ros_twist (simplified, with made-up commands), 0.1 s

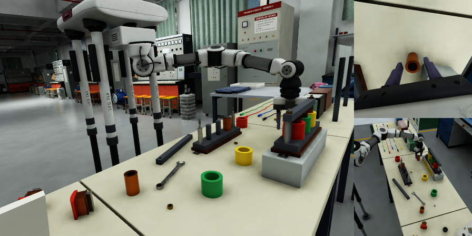R 836 242 49, 0 1 -100, 93 36 0, 55. Base. Camera 1083 -609 312, -70 67 -25, 71 70 -7

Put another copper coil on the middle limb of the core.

twist: {linear: {x: 0.002, y: -0.001, z: -0.015}, angular: {x: 0.00, y: 0.00, z: 0.00}}
gripper: {position: 0.055}
cmd_vel: {linear: {x: 0.000, y: 0.000}, angular: {z: 0.00}}
